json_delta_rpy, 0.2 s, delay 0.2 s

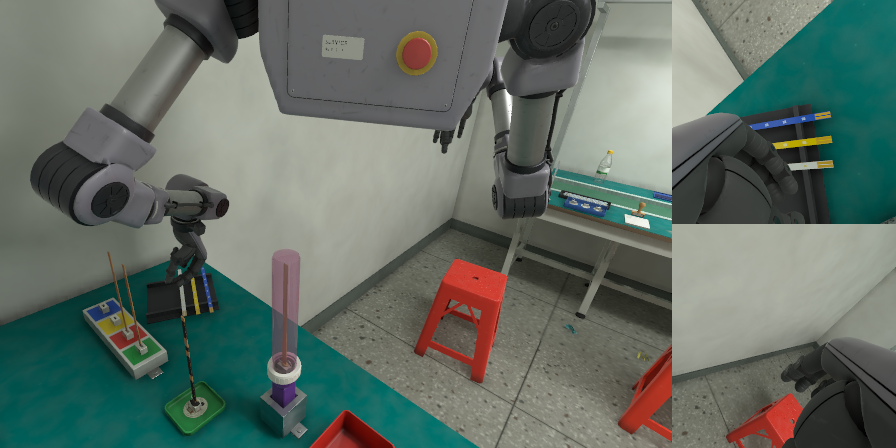R 479 -200 416, 0 0 -100, 100 0 0, 96, tips 15 -12 123, 26 105 124, 5 106 125, -16 106 122, -40 102 103. L 107 423 106, -51 42 -75, -71 30 64, 15, tips 15 -32 124, 22 -62 125, 5 -62 126, -11 -40 66, -27 -38 60. Base. Camera -568 -18 643, 89 8 -44, 13 -99 8

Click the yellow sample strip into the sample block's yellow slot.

{"left": {"position": {"x": 7.4, "y": -1.2, "z": -3.4}, "rotation": {"roll": -5.5, "pitch": -1.3, "yaw": -6.2}, "grip": 0.15}}
